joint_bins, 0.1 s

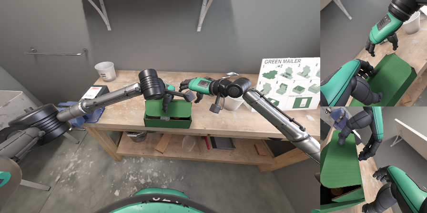R joints 37 48 -36 113 63 -48 -21, 528 -109 148, 42 15 -90, 46 82 35, 80, tips 15 -1 124, 21 94 126, 4 94 125, -12 95 122, -28 96 107. L joints 63 32 -66 122 33 -87 58, 450 -5 159, 11 -3 -99, -95 30 -11, 54, tips 15 -12 125, 21 -81 125, 4 -81 125, -13 -82 122, -27 -83 110. Torso joints 324. Base. Head 4 43. Camera 105 5 502, 69 5 -72, 7 -100 0

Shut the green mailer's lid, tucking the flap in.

142 116 122 107 141 115 108 214 128 128 128 128 128 128 128 128 128 128 128 128 128 128 128 128 128 128 128 128 128 128 142 128 128 128 128 128 128 128 128 128 128 128 128 128 128 128 128 128 128 128 128 128
